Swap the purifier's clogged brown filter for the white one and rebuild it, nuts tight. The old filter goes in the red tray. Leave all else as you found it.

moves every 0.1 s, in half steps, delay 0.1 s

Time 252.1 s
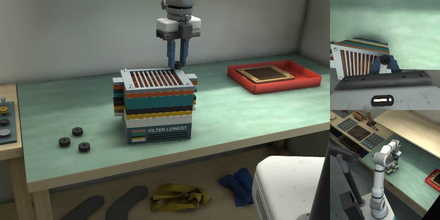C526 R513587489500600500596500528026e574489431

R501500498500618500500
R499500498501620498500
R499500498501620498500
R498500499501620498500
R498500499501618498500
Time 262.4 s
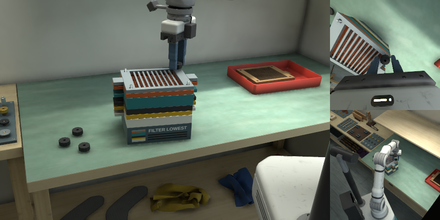C526 R513588489500600499551501586035e574489431

R502500501
hold
R500500500
hold
hold
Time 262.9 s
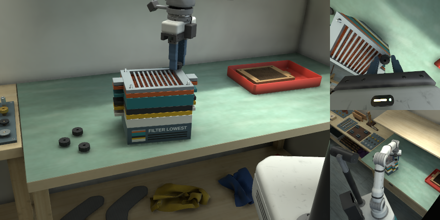C526 R513588489500600499551501586035e574489431

R500500500500454500500
R500500500500408500500
R500500500500384500500
R500500500501382502500
R500500500499382502500
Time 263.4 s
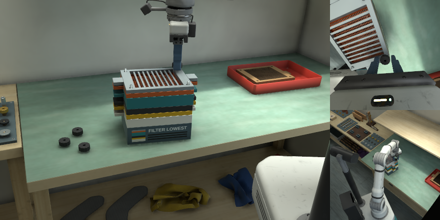C526 R513588489500600500481500598035e574489431

R500498500500382500500
R500500500500382500500
R500500500499382502500
R500500500499382502500
R500500500499382502500
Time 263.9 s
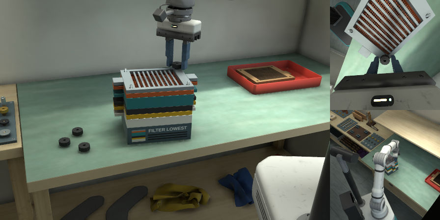C526 R513588489500600500406500533035e574489431

R501500498500382500500
R502498501500384500500
R500498500501384502500
R500500500499382502500
R500500500500382500500
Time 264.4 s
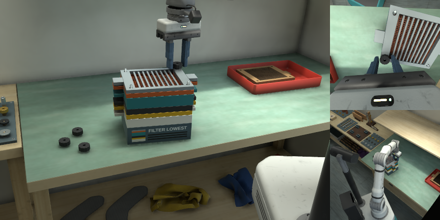C526 R513588489499600500424499435035e574489431

R500500500500382500500
R500500500499382502500
R501500498499382502500
R500500500502382501500
R500500500502382501500
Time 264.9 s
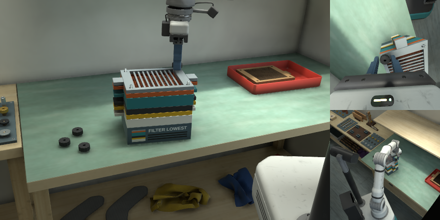C526 R513588489500600499517499402035e574489431

R500498500499382502500
R500500500499384502500
R500500500500384500500
R500500500502382501500
R500500500499382502500
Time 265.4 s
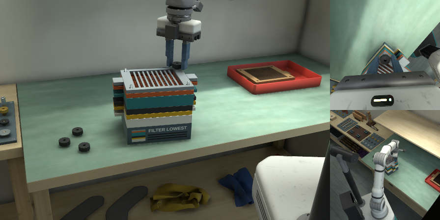C526 R513588489500600500594500465035e574489431

R500500500499382502500
R500498500500382500500
R500498500502390501500
R500500500499428502500
hold
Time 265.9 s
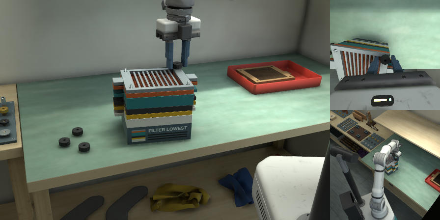C526 R513588489500600500584500554035e574489431

R500500500500496500500
R501500498500500500483
R501498498500500500500
hold
hold
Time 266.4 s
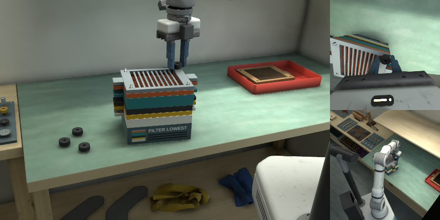C526 R513588489500600499583500556027e574489431

hold
hold
hold
R500500500500500500490
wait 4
R500500500500546500500
R500500500500594500500
R500500500501616498500
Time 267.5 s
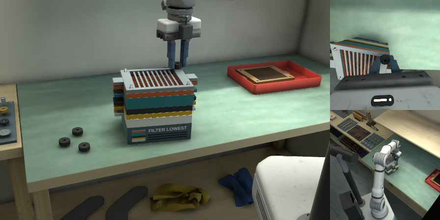C526 R513588489500600499596500528026e574489431

R500500500501616498500
R500500500501618498500
R500500500499618498500
R500500500499618498500
R500500500499618498500
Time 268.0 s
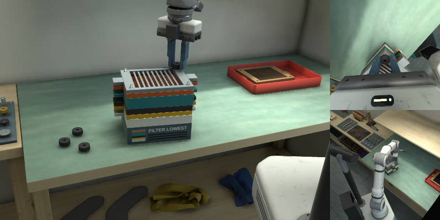C526 R513588489499600500573501431026e574489431

R500500500499618498500
R500500500499618498500
R500500500499618498500
R500500500498618499500
R500500500498618499500
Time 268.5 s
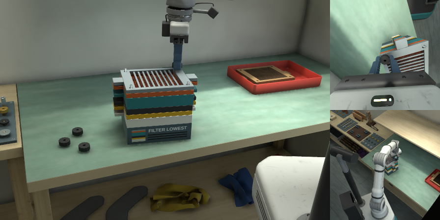C526 R513588489500600501477501403026e574489431

R500500500498618499500
R500500500498618499500
R500500500498618499500
R500500500498618499500
R500500500498618499500
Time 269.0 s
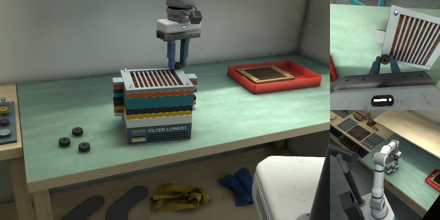C526 R513588489500600500404500471026e574489431

R498500499498618499500
R498500499498618499500
R498500499500618500500
R498500499500618500500
R498500499498618499500
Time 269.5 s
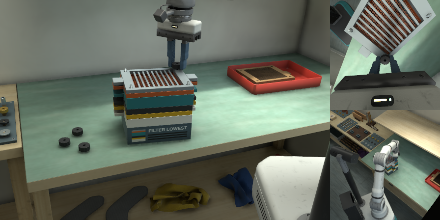C526 R513588489500600500427500568026e574489431

R498500499498618499500
R498500499498618499500
R498500499498618499500
R498500499498616499500
R498500499498610499510
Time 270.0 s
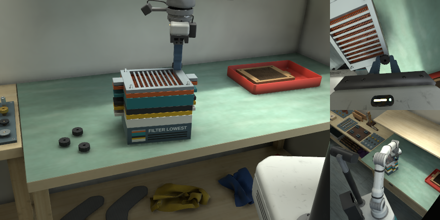C526 R513588489500600500521500598026e574489431

R498500499498572499500
hold
hold
R502500499500500500500
hold
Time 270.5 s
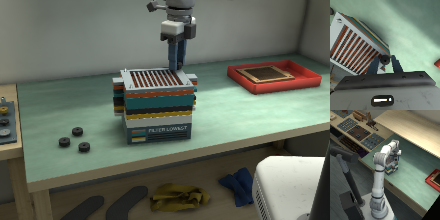C526 R513588489500600500551500586036e574489431

hold
hold
R500498500500454500500
R500498500500408500500
R500500500500384500500
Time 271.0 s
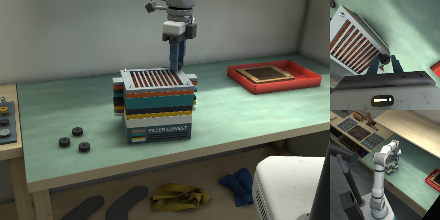C526 R513588489500600500523500597036e574489431

R500500500500382500500
R500500500500382500500
R500500500499382502500
R500500500499382502500
R500500500500382500500
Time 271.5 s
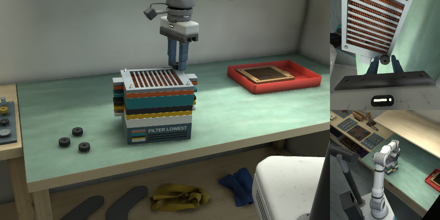C526 R513588489500600500427500569036e574489431

R500498500500382500500
R500500500500382500500
R500500500499382502500
R500500500499382502500
R500500500500384500500
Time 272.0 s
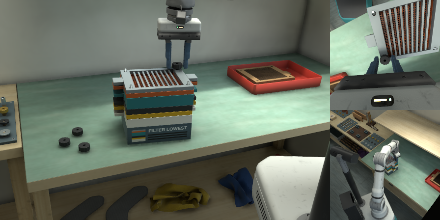C526 R513588489499600500404499472036e574489431

R500500500500384500500
R500500500500382500500
R500498500499382502500
R500498500499382502500
R500500500501382502500
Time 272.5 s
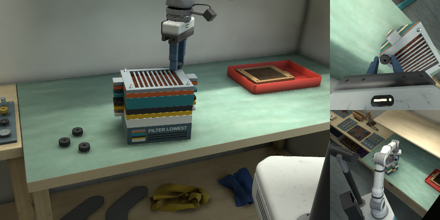C526 R513588489500600499476499403036e574489431

R500500500502382501500
R500500500500382500500
R500500500500382500500
R500500500499382502500
R501498498499382502500
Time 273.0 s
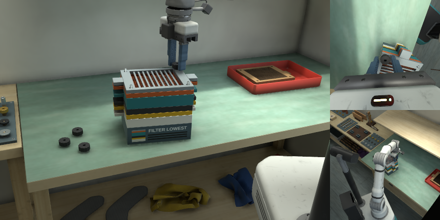C526 R513588489500600499572500430036e574489431

R500498500502384501500
R500500500502384501500
R500500500499382502500
R500500500499382502500
R500500500500390500500
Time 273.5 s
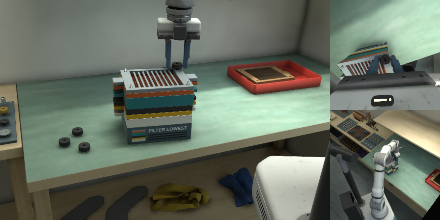C526 R513588489500600499596500527036e574489431

R501500498500428500500
R500500500
hold
R500498500500500500464
hold
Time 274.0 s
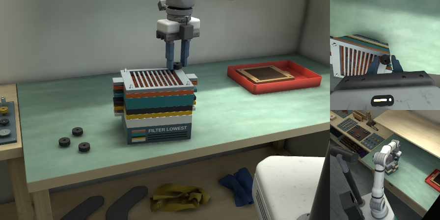C526 R513588489500600499583500556036e574490431

hold
hold
hold
hold
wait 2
R500500500500542500500
